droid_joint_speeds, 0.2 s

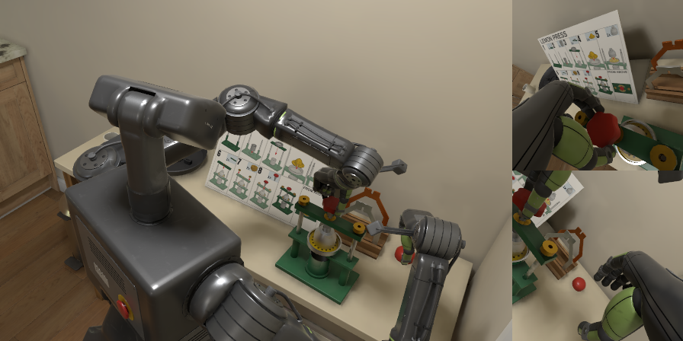R joints 38 36 -3 116 57 -96 -6, 498 -251 275, 21 5 -98, 80 56 20, 62, tips 15 8 124, 21 85 125, 4 85 125, -13 86 122, -28 88 109. L joints 107 -10 -100 70 85 -111 135, 485 -57 269, 0 0 -100, -49 -87 0, 46, tips 15 -16 124, 24 -77 125, 6 -76 125, -9 -40 61, -21 -40 55. Torso joints 467. Base. Camera -222 -473 977, 56 55 -62, 73 -68 7

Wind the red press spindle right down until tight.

[-0.02, 0.00, 0.01, 0.00, 0.00, 0.01, -0.01, 0.35, 0.000, 0.000, 0.000, 0.000, 0.000, 0.000, 0.000, 0.000, 0.000, 0.000, 0.000, 0.000, 0.000, 0.000, 0.000, -0.02, 0.63, 0.19, 1.13, -0.74, 0.73, -1.34, 0.68, 0.000, -0.005, 0.004, 0.000, 0.000, 0.000, 0.000, 0.000, 0.000, 0.000, 0.000, -0.006, -0.002, 0.002, -0.005, 0.003, 0.000, 0.000, 0.00]
